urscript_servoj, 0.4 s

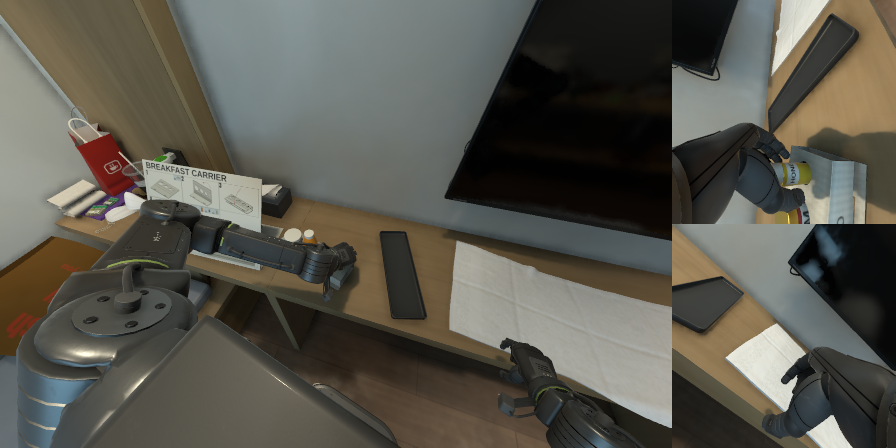R joints 27 74 -73 131 -5 -50 83, 401 -239 79, 20 3 -98, 97 14 21, 27, tips 12 12 105, 12 67 106, 5 37 62, -8 34 55, -18 33 50. L joints 52 59 -91 123 6 -61 44, 452 205 71, 27 36 -89, -81 59 -1, 39, tips 12 -14 104, 17 -65 105, 3 -65 105, -10 -65 102, -23 -67 92. Torso joints 738. Base. Camera 122 38 657, 59 32 -74, 48 -88 0
servoj([0.4782, 1.2841, -1.2689, 2.2883, -0.0920, -0.8807, 1.4461]) # right
rq_move(168) # right
set_thumb([0.012, 0.012, 0.105]) # right
set_index([0.012, 0.067, 0.106]) # right
set_middle([0.005, 0.037, 0.062]) # right
set_ring([-0.008, 0.034, 0.055]) # right
set_little([-0.018, 0.033, 0.050]) # right
servoj([0.9001, 1.0223, -1.5895, 2.1441, 0.1134, -1.0597, 0.7703]) # left
rq_move(132) # left
set_thumb([0.012, -0.014, 0.104]) # left
set_index([0.017, -0.065, 0.105]) # left
set_middle([0.003, -0.065, 0.105]) # left
set_ring([-0.010, -0.065, 0.102]) # left
set_little([-0.023, -0.067, 0.092]) # left
set_torso([0.738])
set_base([0.000, 0.000, 0.0000])

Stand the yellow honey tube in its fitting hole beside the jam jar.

set_thumb([0.012, 0.012, 0.104]) # right
set_ring([-0.009, 0.034, 0.055]) # right
servoj([0.9609, 1.0530, -1.5501, 2.2659, 0.2126, -1.1586, 0.7256]) # left
set_ring([-0.010, -0.066, 0.102]) # left
set_base([0.000, 0.000, 0.0004])
